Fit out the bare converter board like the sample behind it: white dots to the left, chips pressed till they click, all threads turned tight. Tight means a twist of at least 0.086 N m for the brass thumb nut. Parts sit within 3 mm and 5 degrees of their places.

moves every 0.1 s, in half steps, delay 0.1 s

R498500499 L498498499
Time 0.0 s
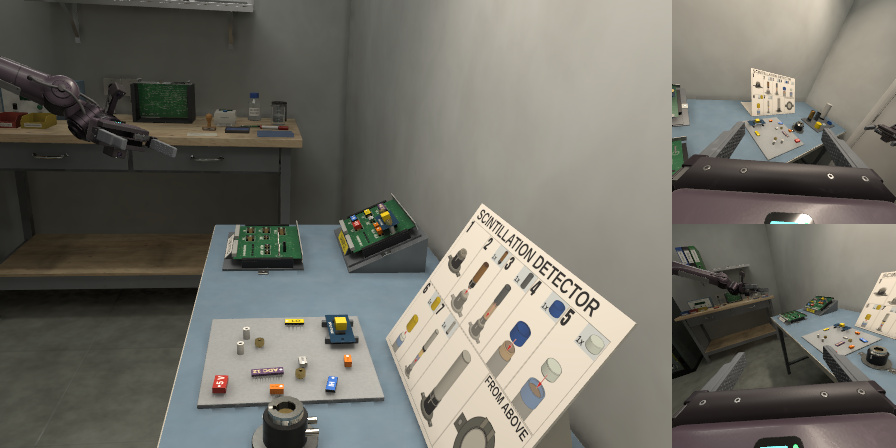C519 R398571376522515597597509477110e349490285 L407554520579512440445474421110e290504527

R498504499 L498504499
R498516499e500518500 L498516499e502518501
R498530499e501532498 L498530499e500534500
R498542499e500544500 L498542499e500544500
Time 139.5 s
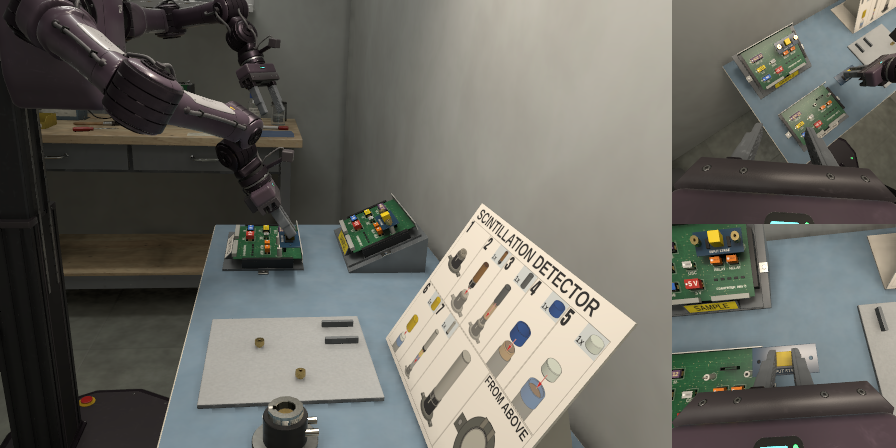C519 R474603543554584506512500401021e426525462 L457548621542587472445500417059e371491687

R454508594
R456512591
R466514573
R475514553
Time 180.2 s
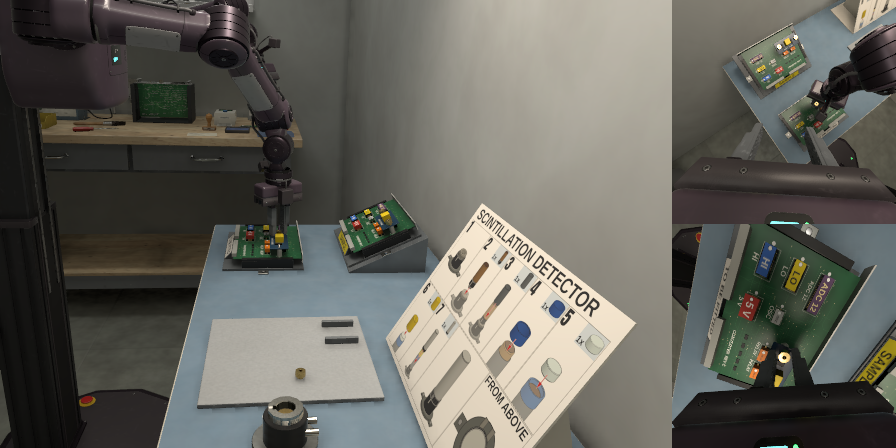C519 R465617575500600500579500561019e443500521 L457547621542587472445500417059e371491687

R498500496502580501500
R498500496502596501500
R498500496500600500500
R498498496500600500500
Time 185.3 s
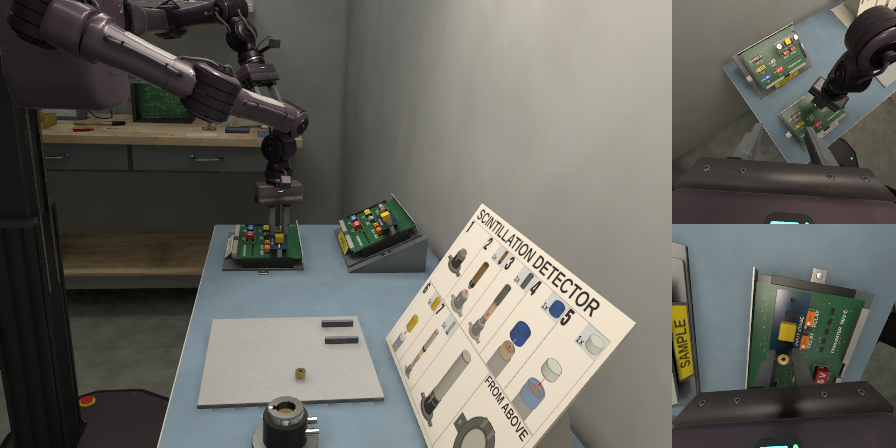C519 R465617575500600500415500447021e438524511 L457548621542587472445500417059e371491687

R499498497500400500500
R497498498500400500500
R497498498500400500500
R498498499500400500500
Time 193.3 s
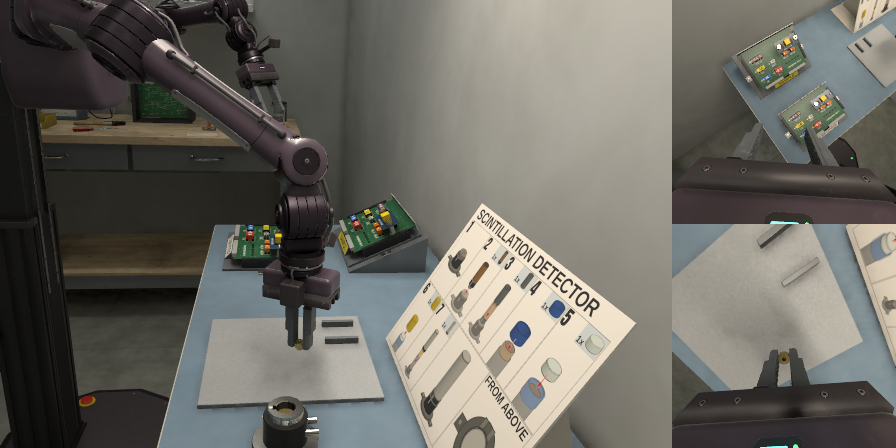C519 R485614448501600500594500467015e423501449 L457547621542587472445500417059e371491687

R482474596500486500500
R481480600500488500500
R480482602500488500500
R482486603500488500500
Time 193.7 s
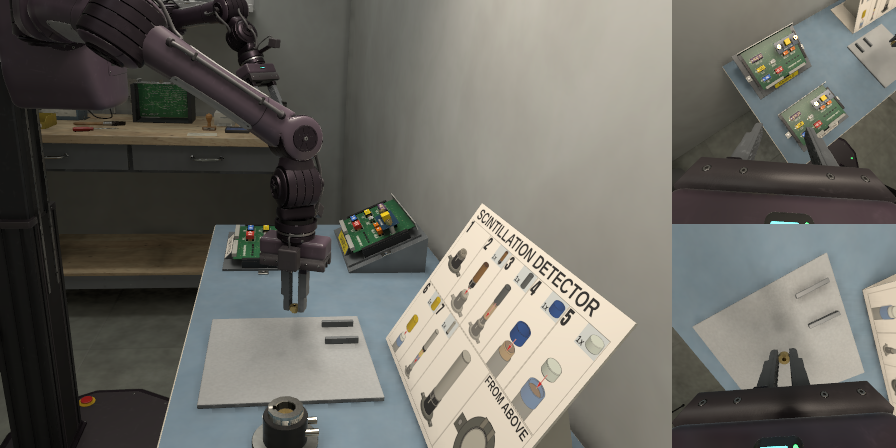C519 R481609469501600500597499477015e423497448 L457547621542587472445500417059e371491687

R480488602502490501500
R480490602502490501500
R480492602500490500500
R480494602500490500500e538500544
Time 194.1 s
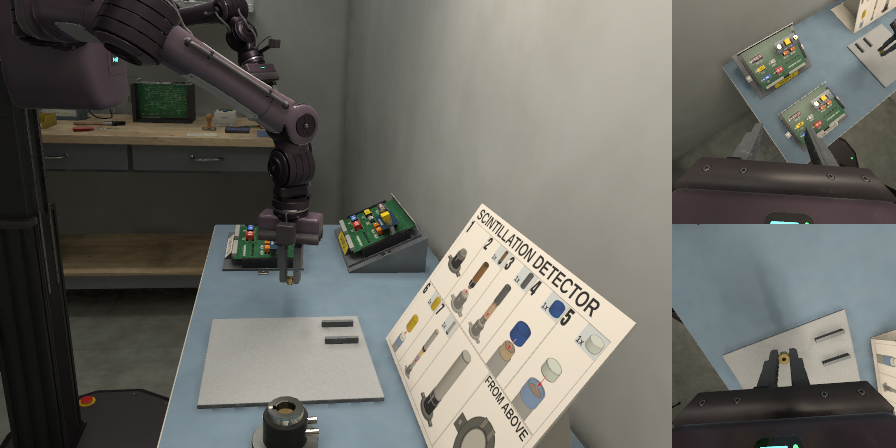C519 R478607492500600500599500485015e428497454 L457547621542587472445500417059e371491687

R480494602500490500500 Le504494498
R482494603500490500500
R482496603502492501500
R480500599500490500500
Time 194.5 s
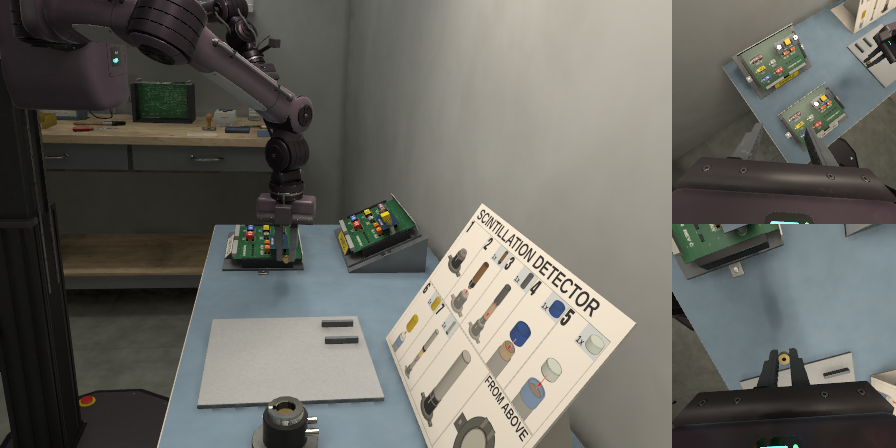C519 R474607515500600500600500492015e435498465 L457547621542587472444500417059e371491687

R481500600500490500500
R480502602500490500500
R480504602501488498500
R481508600501486498500
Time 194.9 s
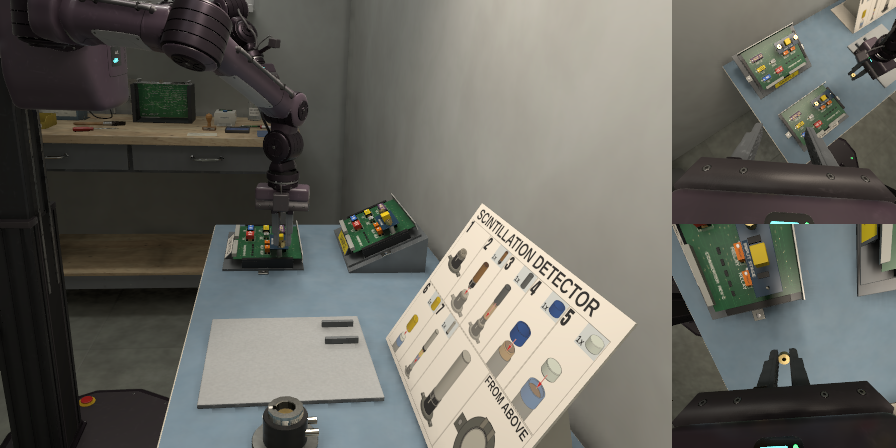C519 R470607538500600500600500501015e442501480 L457548621542587472445500417059e371491687

R482510596500486500500
R486512579502488501500
R489514557502482501500
R491508528501452498500
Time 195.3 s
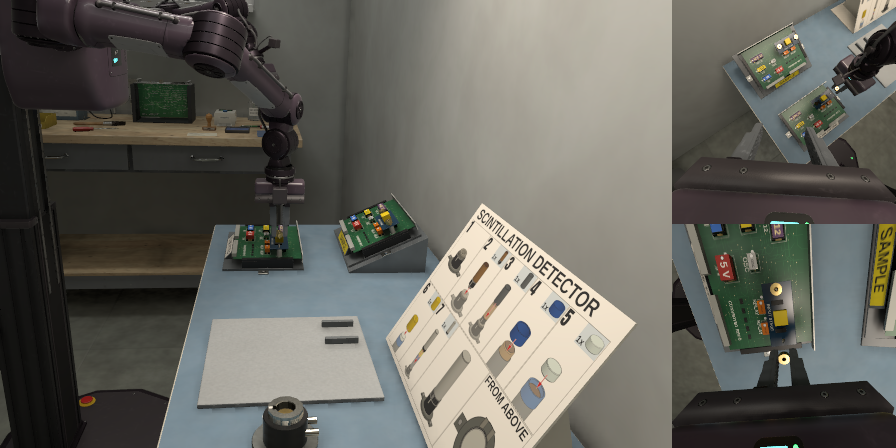C519 R467610556499600500599501513015e444504496 L457548622542587472445500417059e371491687

R497500505501422498500
R499498497500410500500
R498498496500412500500
R497498498500432500500
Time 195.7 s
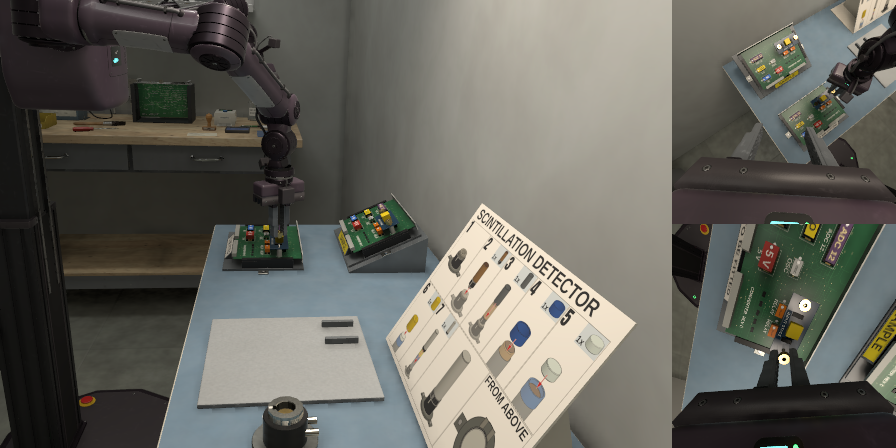C519 R467611557500600500572500569015e445499499 L457547621542587472444500417059e371491687

R498498499500456500500
R499498497500478500500
hold
hold
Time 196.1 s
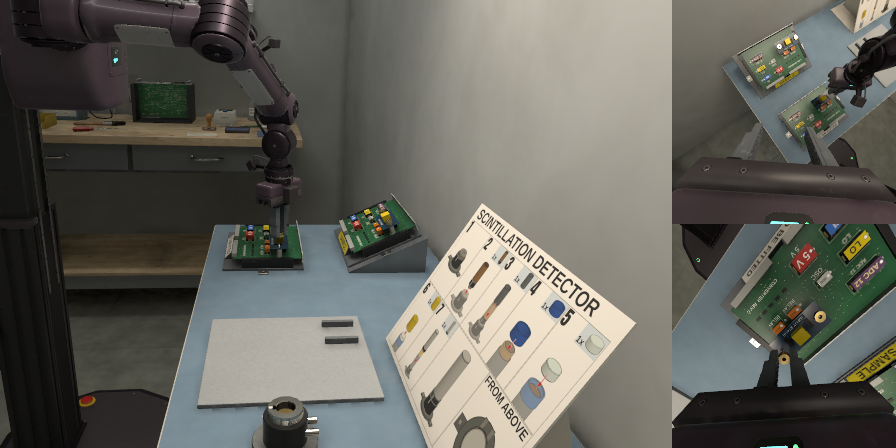C519 R467611557500600500556500583015e445497500 L457548622542587472445500417059e371491687

hold
hold
hold
R498500496
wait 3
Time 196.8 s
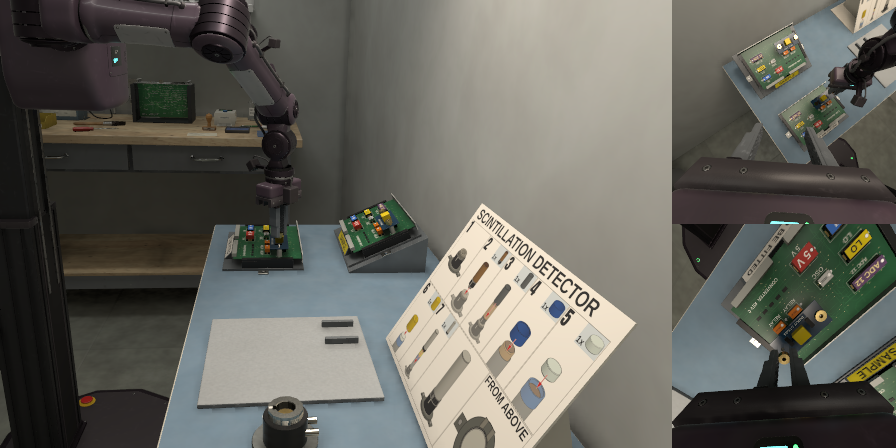C519 R467611557500600500557500582015e445497500 L457548621542587472445500417059e371491687

R499504494
R498508492
R497510493
R498508496
R497506498
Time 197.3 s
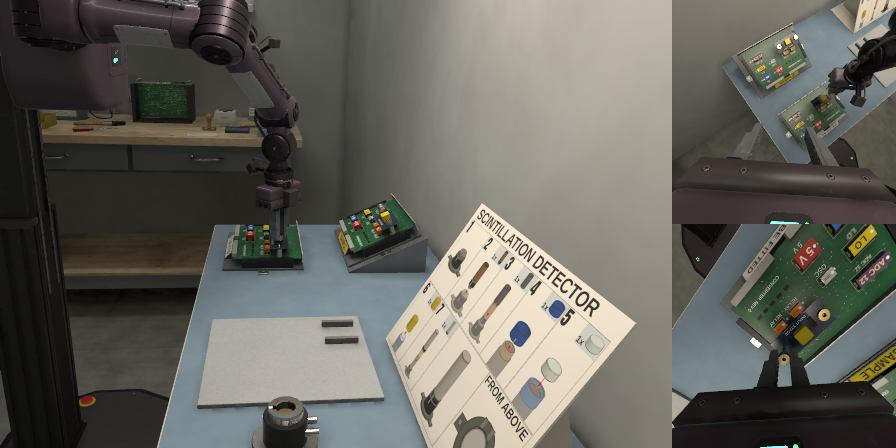C519 R467613556500600500557500582015e445499500 L457548621542587472445500417059e371491687

R497506498
R499510497
R499514497
R497510498
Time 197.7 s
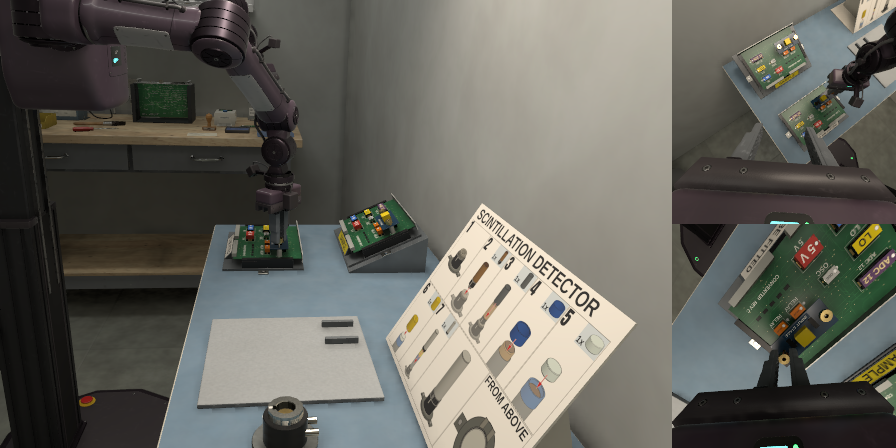C519 R467615556500600500557500582015e445500501 L457548621542587472445500417059e371491687

R498506499
hold
hold
hold
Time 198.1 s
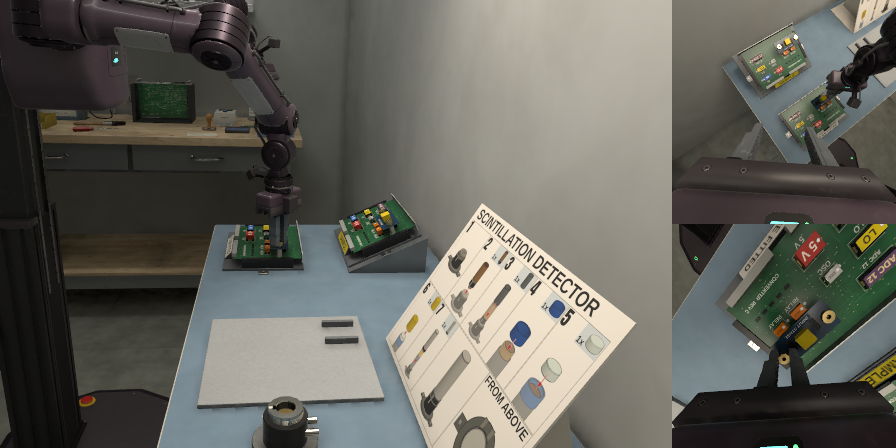C519 R467616556500600500557500582015e445501501 L457547621542587472445500417059e371491687

R499502497500544500500
R499502497500590500500
R498502496501604498500
R498502496500606500500
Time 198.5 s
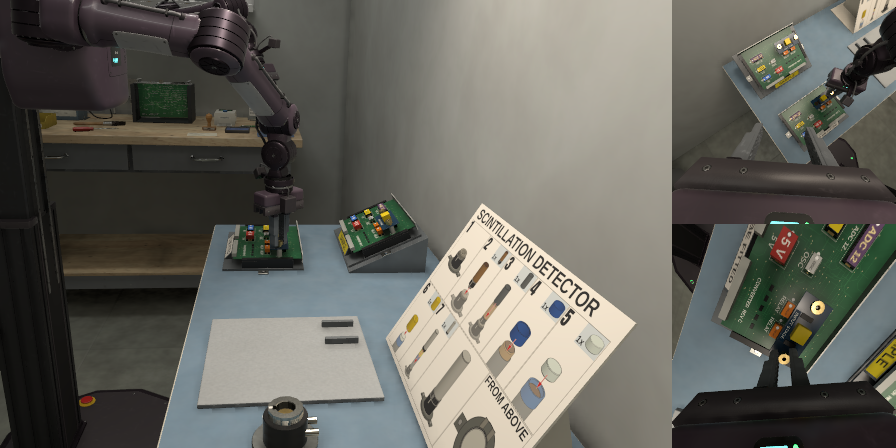C519 R467616556500600500586500552015e444505498 L457548621542587472445500417059e371491687

R498502496500608500500
R496502495500608500500
R496502495500606500500
R493502496500606500500
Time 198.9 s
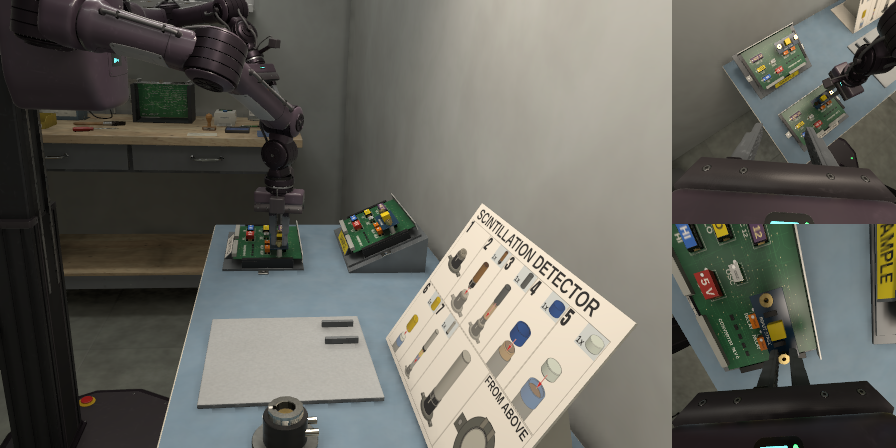C519 R467616556500600500596500474015e443512495 L457548621542587472445500417059e371491687

R493502496500608500500
R493502496500608500500e491526496
R492502497500606500500e491522496
R492502497500606500500
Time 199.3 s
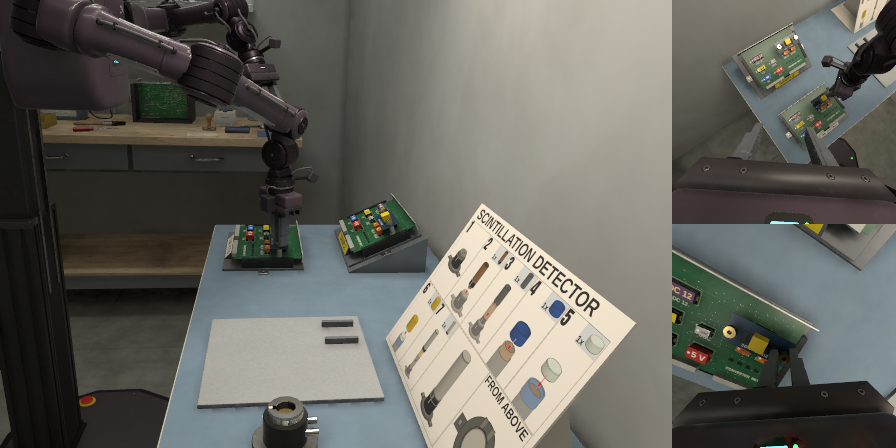C519 R468616556500600500547499412015e441517494 L457547621542587472445500417059e371490687

R492502497502608501500
R491502499502608501500
R491502499502606501500
R490500501502606501500e495514504
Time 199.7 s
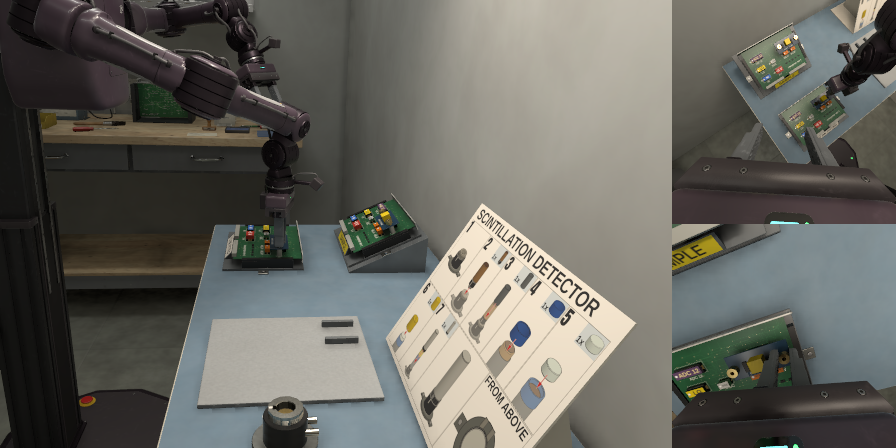C519 R468616556500600499469500405015e439523492 L457548621542587472444500417059e371490687

R492500502502606501500e498506506
R492500502502606501500e499504504
R492500502502608501500e498506503
R493500503503606499500e501500506
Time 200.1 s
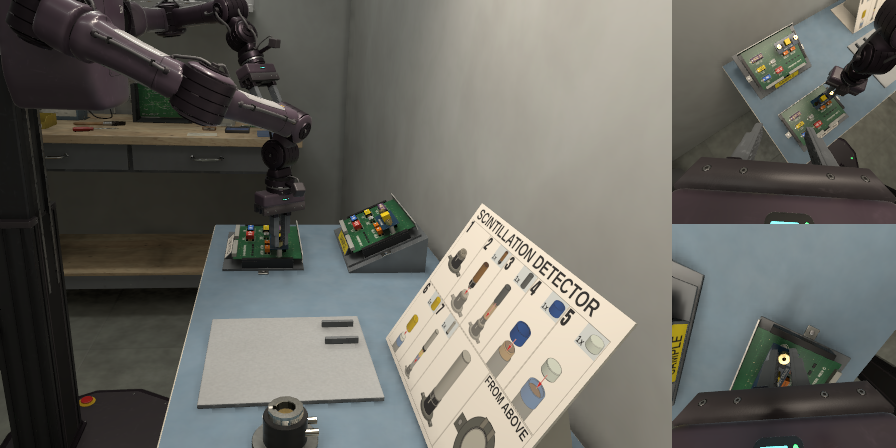C519 R468616555500600499410500457015e438524492 L457548621542587472445500417059e371490687

R493500503503606499500
R495500504503606499500e499502504
R495500504503606499500
R495500504503608499500e501500503
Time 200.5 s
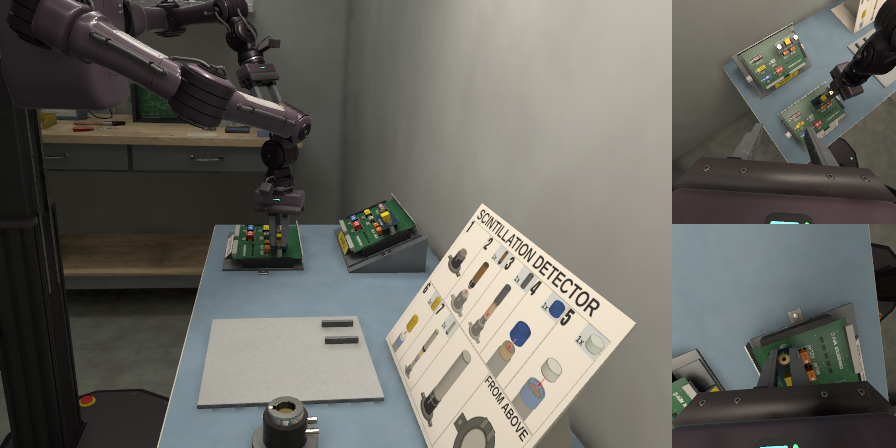C519 R467616555500600499406500535015e438525492 L457547621542587472445500417059e371490687

R496500502503608499500e502498504
R498500503503606499500e502498504
R499500502501606498500
R499500502501600498500
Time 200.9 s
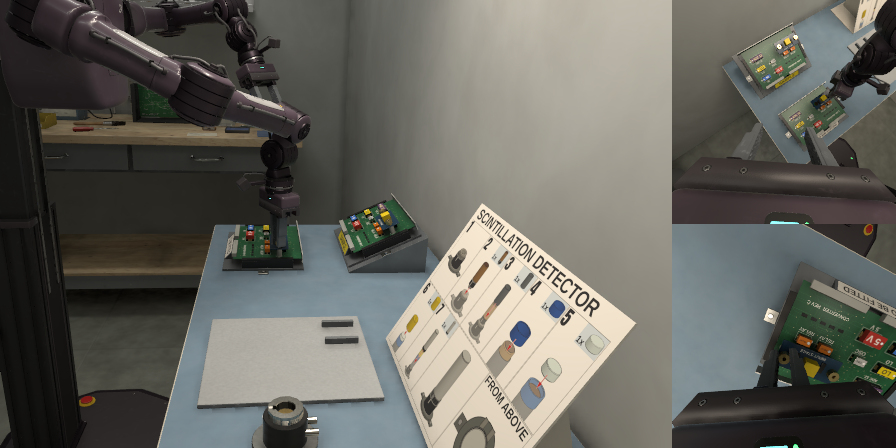C519 R467616556500600500461500592015e438525492 L457548621542587472445500417059e371490687

R499500502501562498500
R500500500501522498500
hold
hold
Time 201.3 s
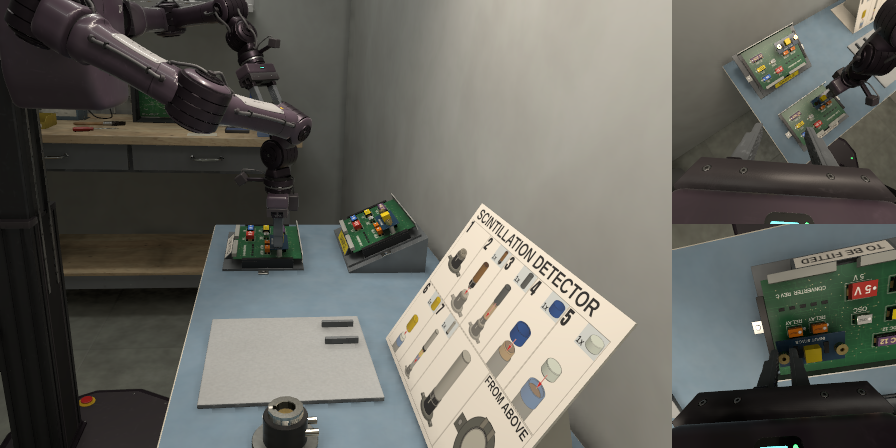C519 R467616556500600500498500600015e437527492 L457547621542587472445500417059e371490687

R501500498503498499510
R504500498503490499506
R504498498500454500500
R504498498500412500500e511476505
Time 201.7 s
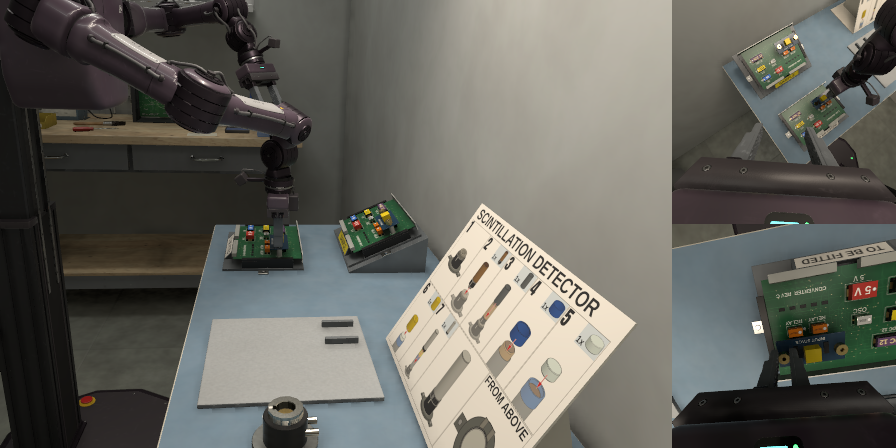C519 R467616556500600500490500599023e437526492 L457547621542587472445500417059e371490687

R498498499501394498500
R497498498501392498500
R497498498500392500500e512472511
R497498498500390500500
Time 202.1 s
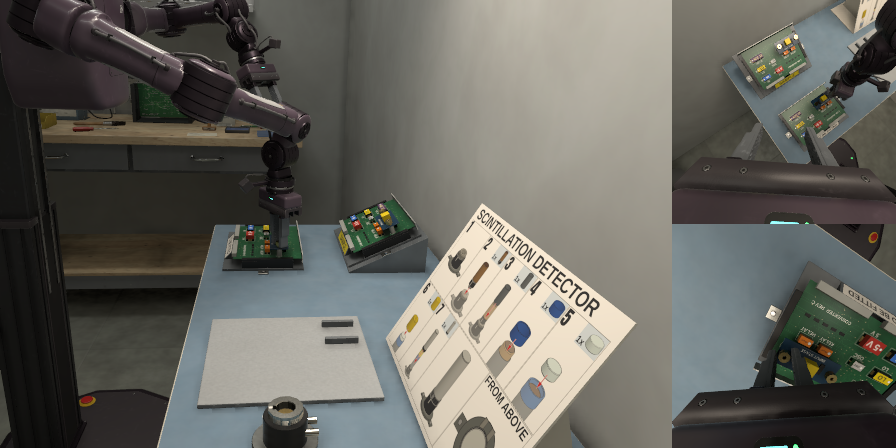C519 R467616556500600500422500562021e440520493 L457548621542587472445500417059e371490687

R498498499500390500500
R498500499500392500500
R499498497500392500500e512470515
R498498496500392500500
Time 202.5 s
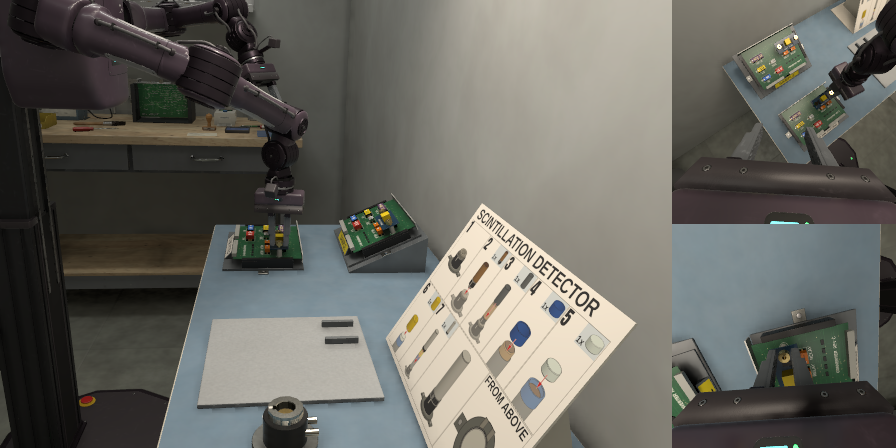C519 R467616556500600500401500484021e442514494 L457548621542587472445500417059e371490687

R498498499500392500500
R497498498500390500500
R498498499500390500500e507468519
R499498497500392500500
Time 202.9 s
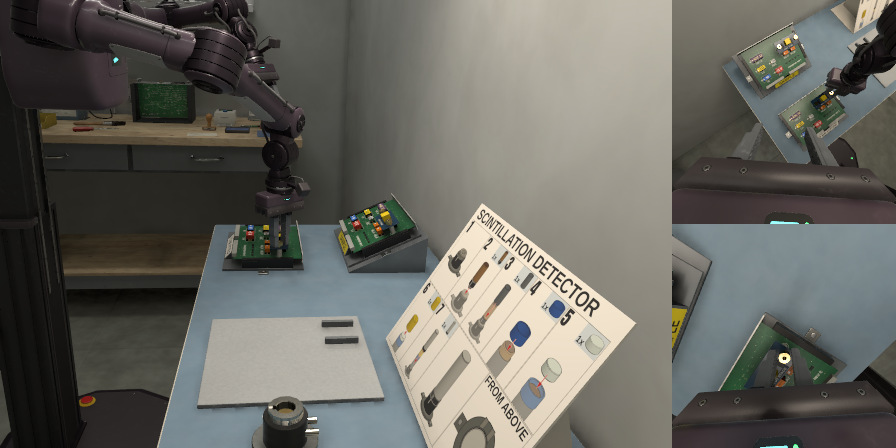C519 R467616556500600500446499416021e444507497 L457547621542587472445500417059e371490687

R499498497500392500500
R498498496501392498500
R497498498501392498500e504466522
R497498498500392500500
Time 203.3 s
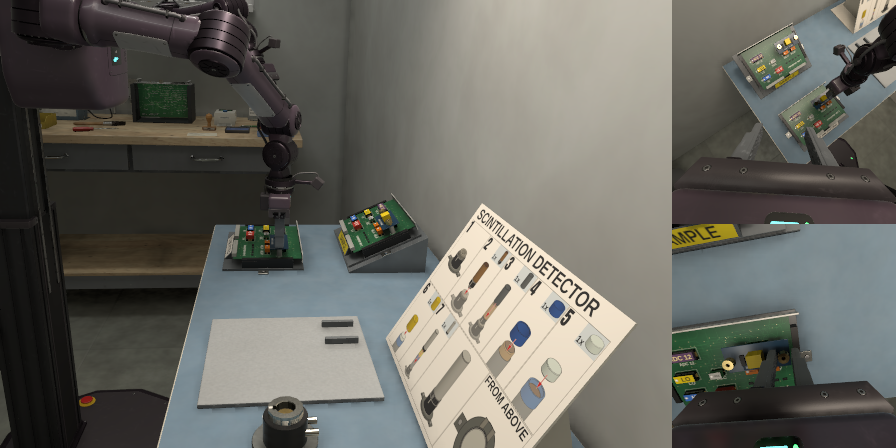C519 R467616556500600500526500403021e445500501 L457548621542587472445500417059e371490687

R498498499500392500500e503484521
R498500499500392500500e499502504
R499498497500392500500e500508500
R499498497500390500500e498504499
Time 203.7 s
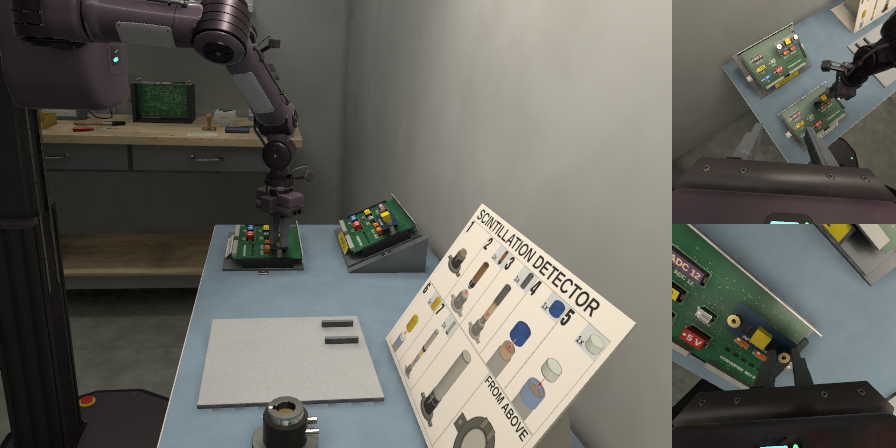C519 R467616556500600500589500454021e445498503 L457548622542587472445500417059e371490687

R497498498500390500500e501504506
R497500498500392500500e502502508
R498500499500392500500e499502504
R498498499500398500489
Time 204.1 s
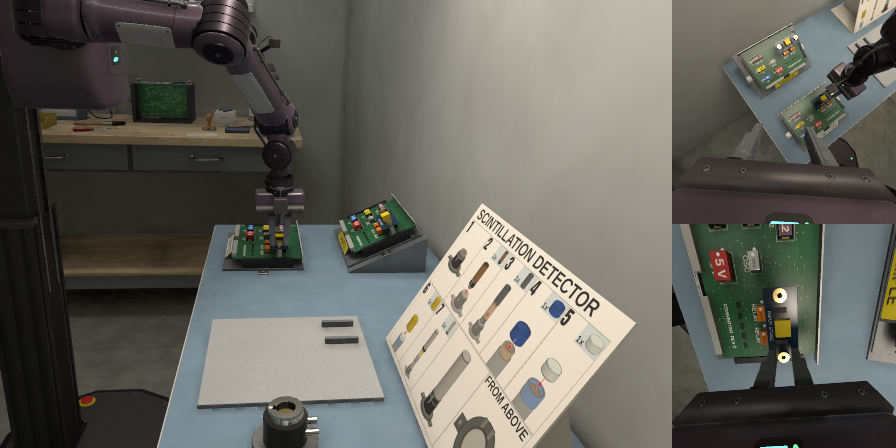C519 R467616556500600500594500534021e445498503 L457548621542587472444500417059e371491687

R499498497500438500500
R499498497500488500500
R497498498500544500500
R497498498500586500500
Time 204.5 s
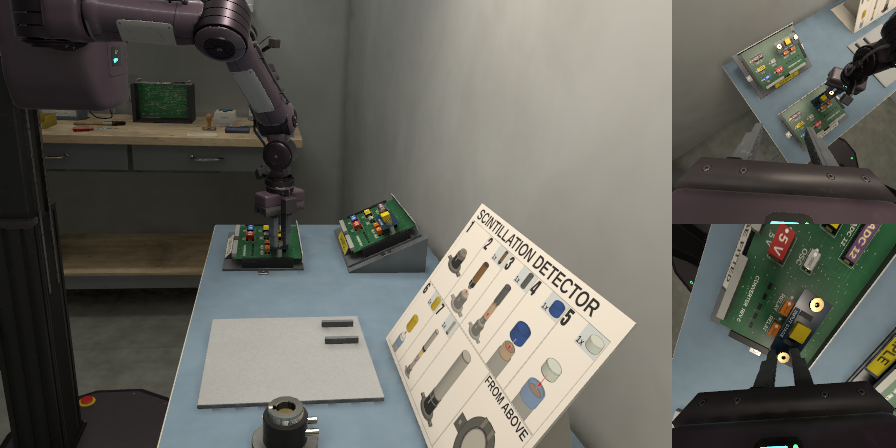C519 R468616556500600500579500562019e445497503 L457548622542587472445500417059e371491687

R498500499501604498500
R499500497501608498500
R499500497500608500495
R499500497500608500500
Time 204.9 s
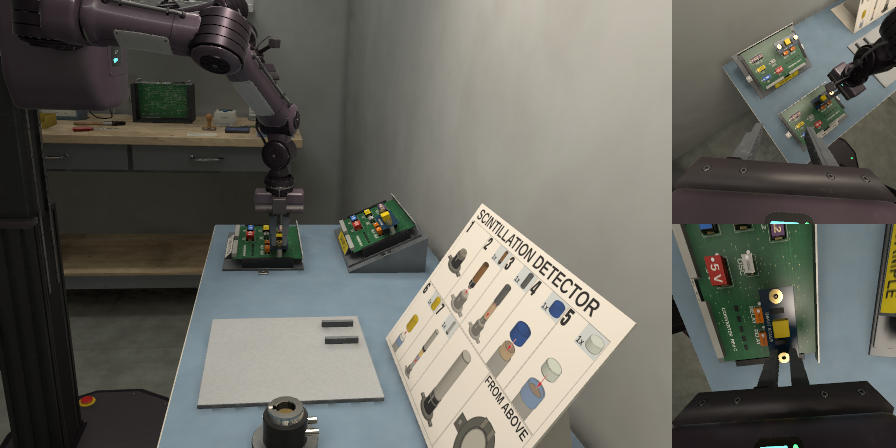C519 R467616556500600500599500488014e444505499 L457548621542587472445500417059e371491687

R499500497501608498500
R499500497501608498500
R499500497501608498500
R499500497500606500500
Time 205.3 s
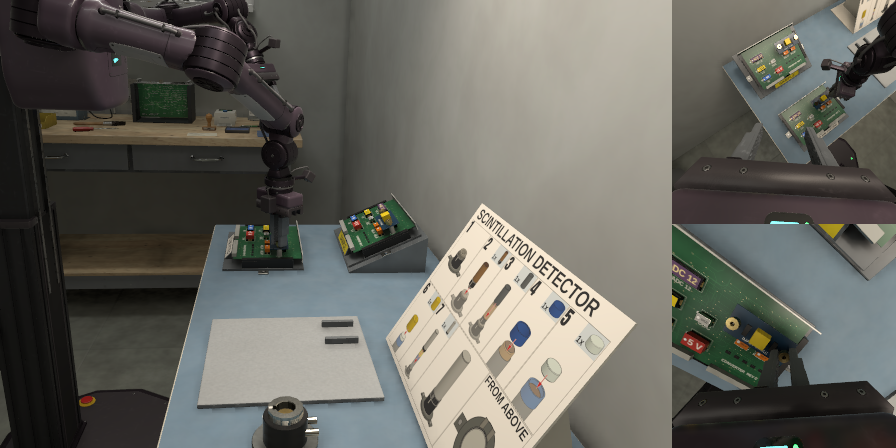C519 R467616556500600499558500419014e443512495 L457548621542587472445500417059e371491687

R499500497500606500500
R499500497501608498500
R499500497501608498500
R499500497500608500500
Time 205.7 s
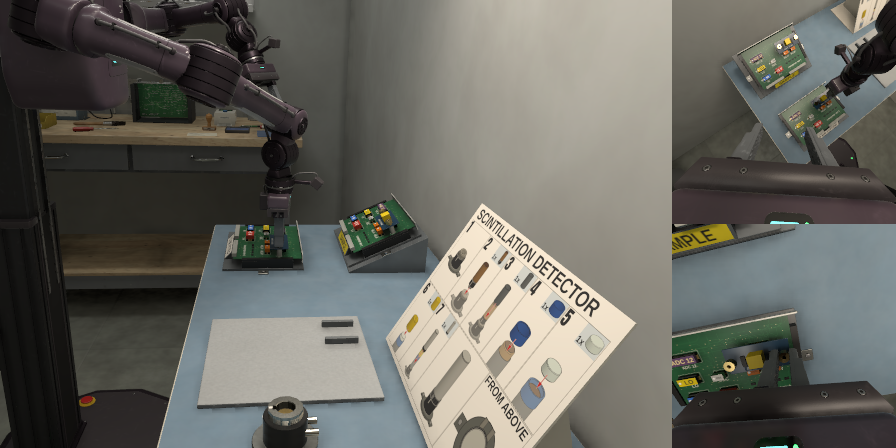C519 R467616556500600500480500402014e440519493 L457548621542587472445500417059e371491687

R499498497500608500500
R499498497500608500500
R499498497501606498500e493516503
R499498497501606498500e499502504
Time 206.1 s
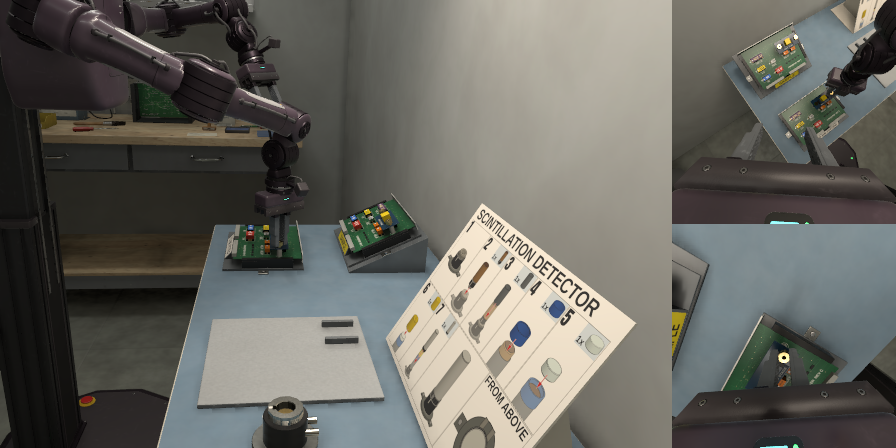C519 R467616556499600500414499448014e438524492 L457548621542587472445500417059e371490687

R499498497500608500500
R499498497500608500500e499502504
R499498497500606500500e502496504
R499498497500606500500e502496504
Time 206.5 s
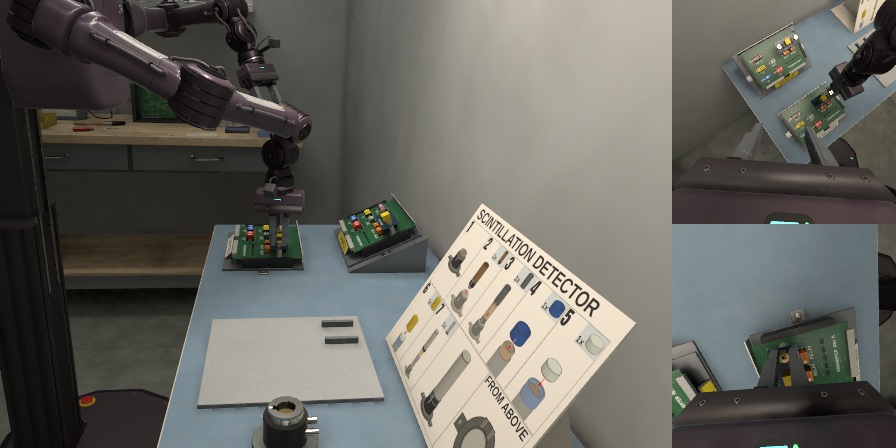C519 R467616556500600500404500527014e438524492 L457547621542587472445500417059e371490687

R499498497500608500500e501500503
R499498497501608498500e501500503
R499498497501608498500e502496504
R499498497500606500500e501498506
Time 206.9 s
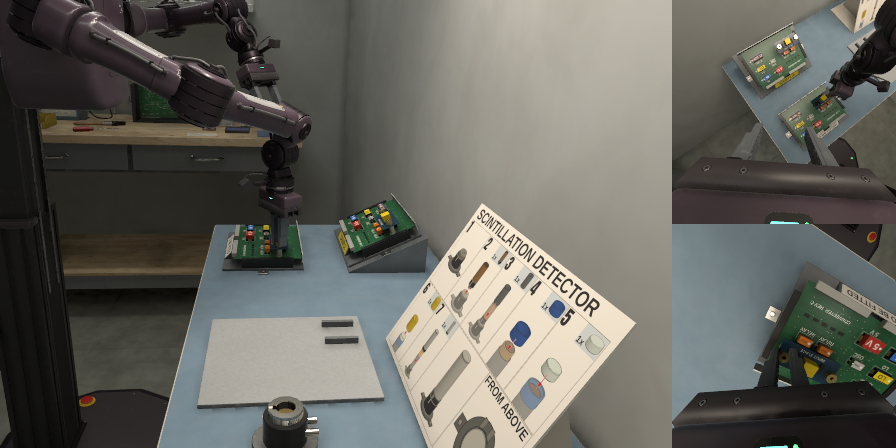C519 R467616556500600500454500589014e438524492 L457547621542587472445500417059e371490687

R499498497500606500500
R499498497500600500500
R499498497500562500500
R499498497501522498500
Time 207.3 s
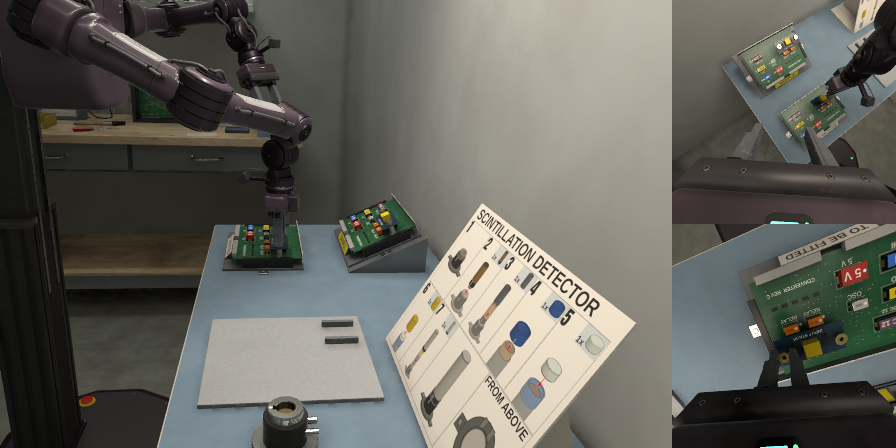C519 R467616556500600500527500596014e436527492 L457548621542587472445500417059e371490687

hold
hold
R499498497500496500510
R499500497500488500507
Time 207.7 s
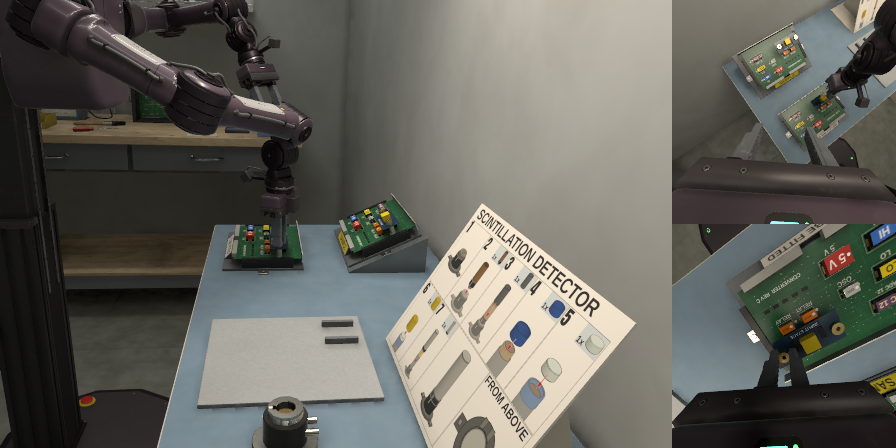C519 R467616556500600500532500595014e436528492 L457548621542587472445500417059e371490687

R499500497500452500500
R499500497500412500500e513476506
R498498499501394498500
R497498501501392498500
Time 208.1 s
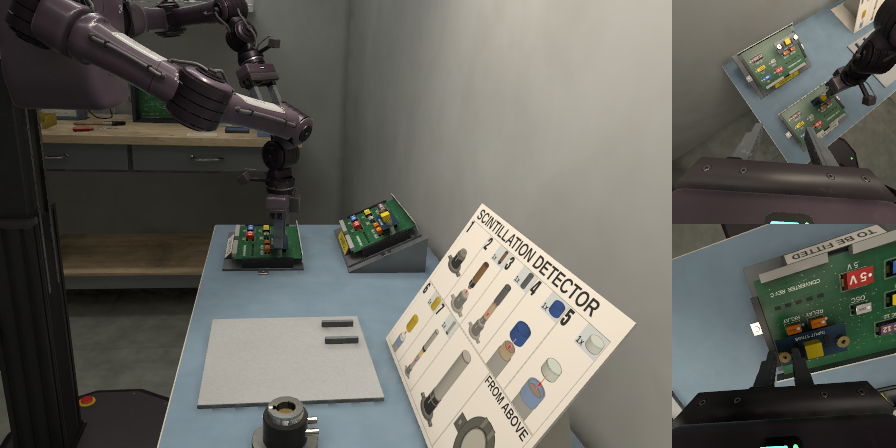C519 R468616555500600500487500599021e438524492 L457548621542587472444500417059e371491687

R496498499500392500500
R496498499500392500500e513470513
R498498499500392500500
R499498497500394500500
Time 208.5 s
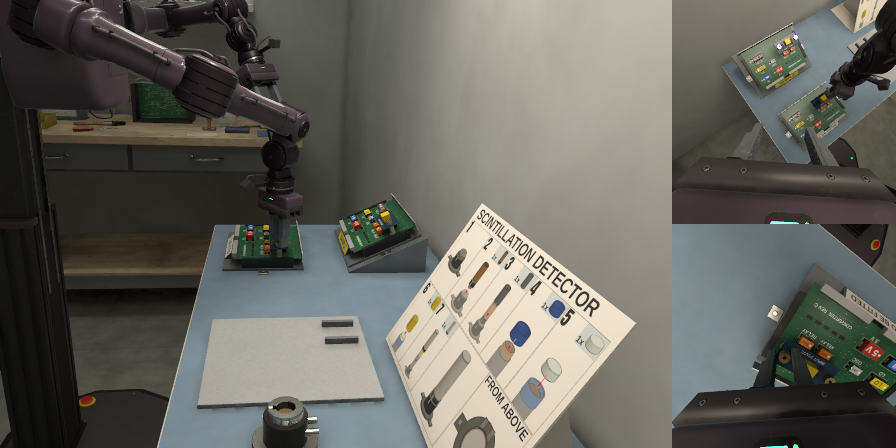C519 R467616556500600500418500557021e441518493 L457547621542587472445500417059e371490687

R498498496500394500500
R497498498500392500500
R498498499500392500500e509470516
R498498499500392500500
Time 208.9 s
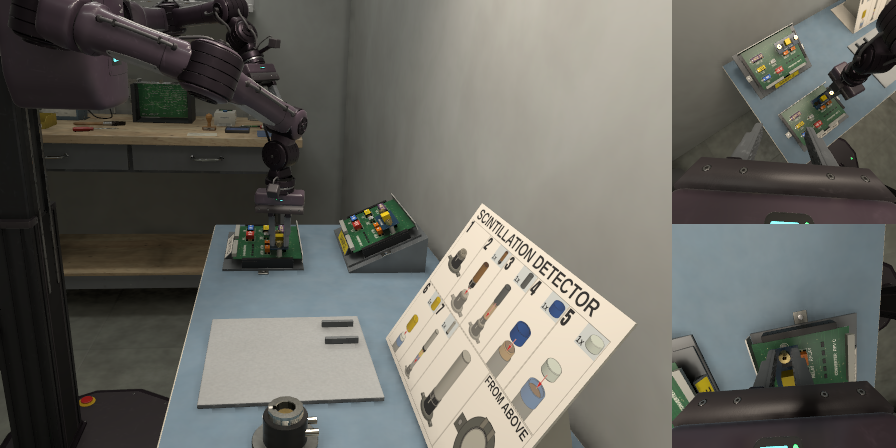C519 R467616556499600500402499479021e443512495 L457548621542587472445500417059e371490687

R498498499501394498500
R497500498501394498500e508468517
R497498498500394500500
R499498497500392500500
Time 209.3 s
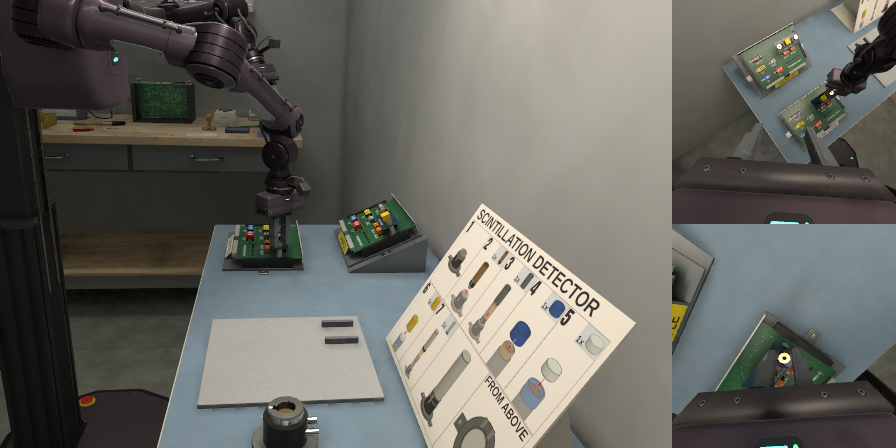C519 R467616556500600500449500414021e444505499 L457548621542587472445500417059e371490687

R499498497500392500500
R498498499500394500500
R497498498500394500500
R497498498500392500500e501494510
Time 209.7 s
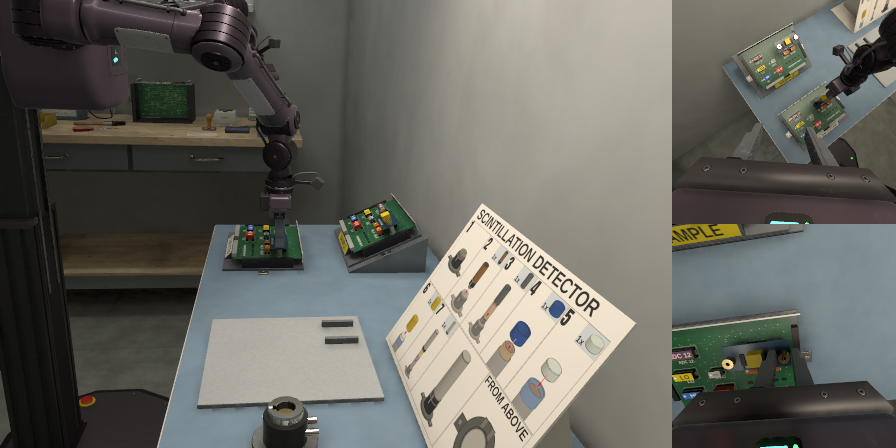C519 R467616556499600500528500404021e445499503 L457548621542587472445500417059e371490687

R499498497501392498500e500502500
R499500497500394500500e499502504 L498498496
R498500496500394500500e501504506
R497498498500392500500e501504503
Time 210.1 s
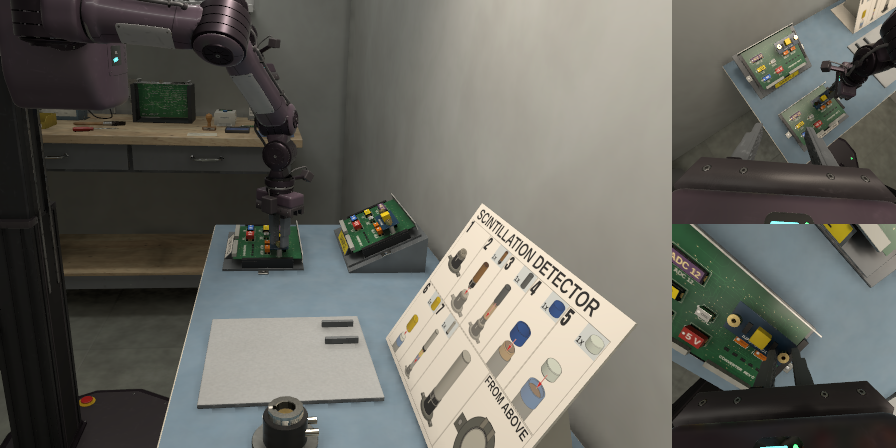C519 R468616556500600499589500455021e445499503 L457548621542587472445500417059e371491687

R498498499500392500500e499502504
R498498499500394500500e500498507
R497498498500394500500e501502506
R497498498500400500488
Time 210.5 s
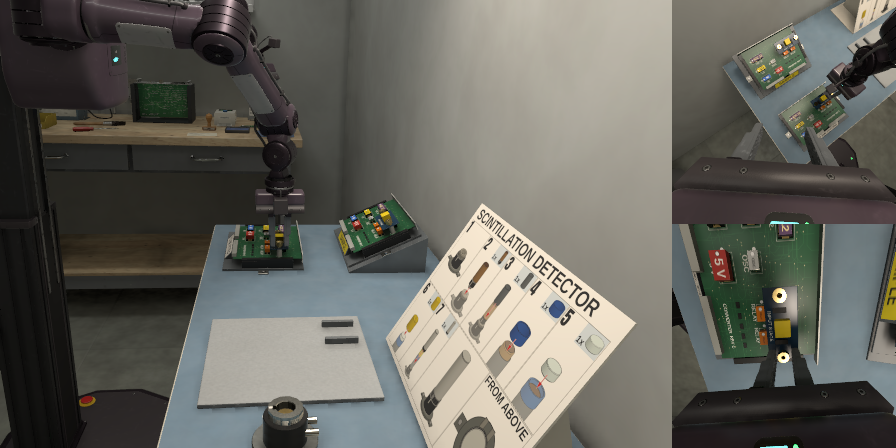C519 R467616556500600500594500534021e445498503 L457548621542587472445500417059e371491687

R499498497500438500500
R498500499500488500500
R498500499500544500500
R498500499502588501500
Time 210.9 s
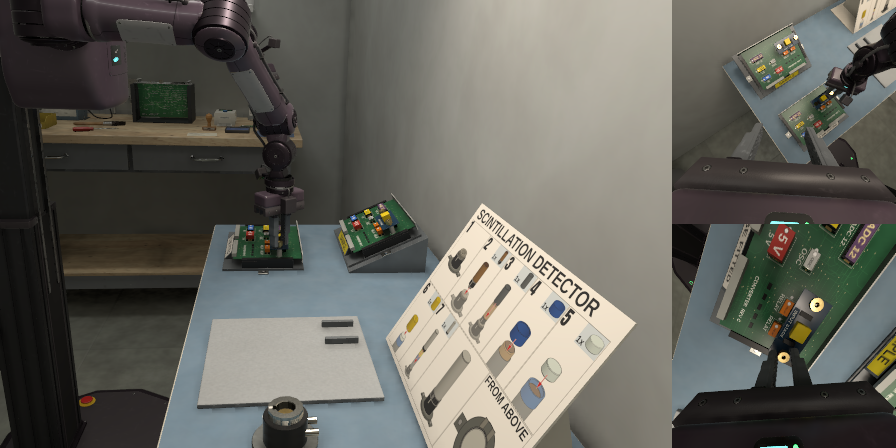C519 R467616556500600500579500561015e445498503 L457547621542587472445500417059e371490687

R499500497503604499500
R499500497501608498500
R499500497500608500500
R499500497500608500500
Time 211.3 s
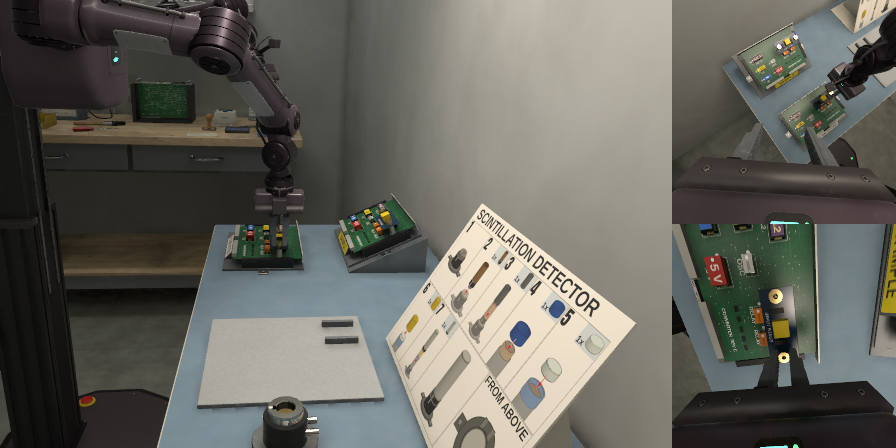C519 R467616556500600500599500487014e444505498 L457547621542587472445500417059e371490687

R499500497500608500500
R499498497500608500500
R499498497500608500500
R499498497501608498500
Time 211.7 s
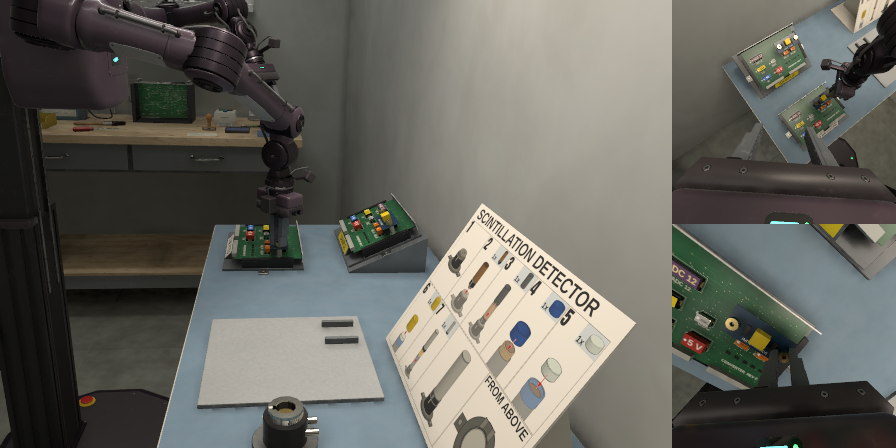C519 R467616556500600500558500418014e443512495 L457548621542587472445500417059e371490687

R499498497501608498500
R499498497500608500500
R499498497500606500500
R499498497500606500500
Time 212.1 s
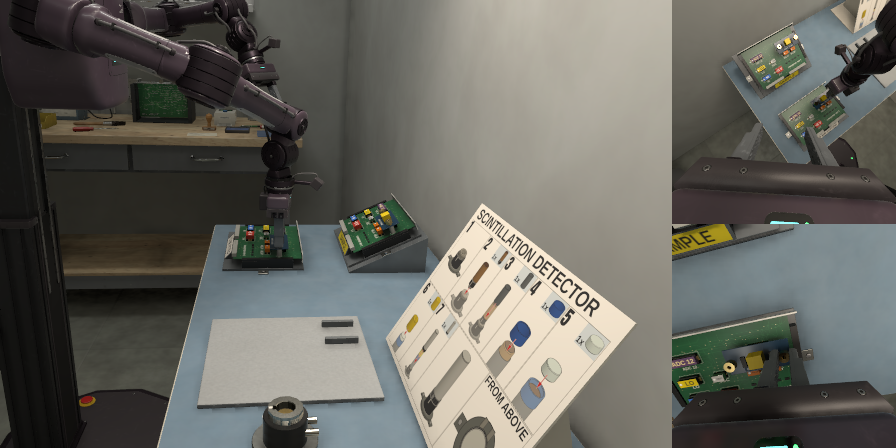C519 R467616556500600500479500402014e440519493 L457547621542587472445500417059e371490687

R499498497500608500500
R499498497500608500500e493518500
R499498497500608500500
R499498497500606500500e498508503
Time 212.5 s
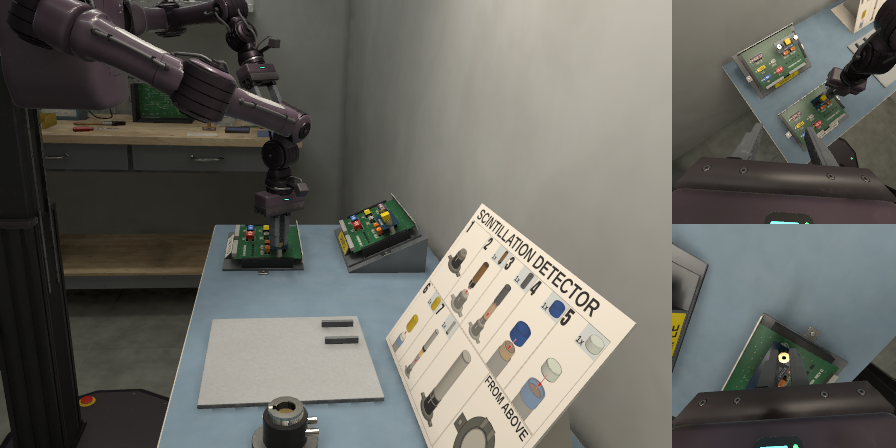C519 R467616556499600500414499449014e438524492 L457548621542587472445500417059e371490687

R499498497500606500500
R499498497500608500500e501498506
R499498497500608500500e503494507
R499498497500608500500e503496507
